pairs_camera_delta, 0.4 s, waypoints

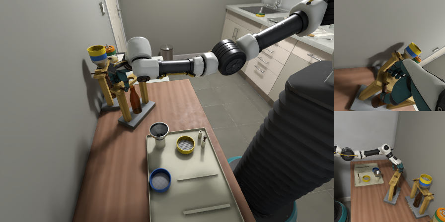R -205 -112 661, -11 65 75, -81 -50 31, 55, tips 15 11 124, 21 82 125, 4 82 125, -12 80 122, -28 83 109. Base. Camera 619, -3 -72 -69

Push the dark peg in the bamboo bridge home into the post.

position x=-5 y=-2 z=+2 rotation rx=+0.8 ry=-0.3 rz=+1.1 grip=-48 thumb thumb_x=+2 thumb_y=+22 thumb_z=-6 index index_x=+0 index_y=-13 index_z=-2 middle middle_x=+0 middle_y=-7 middle_z=-1 ring ring_x=+0 ring_y=-2 ring_z=+0 little little_x=+0 little_y=-3 little_z=+0 | base forward=+0 left=+0 turn_left=+0.0
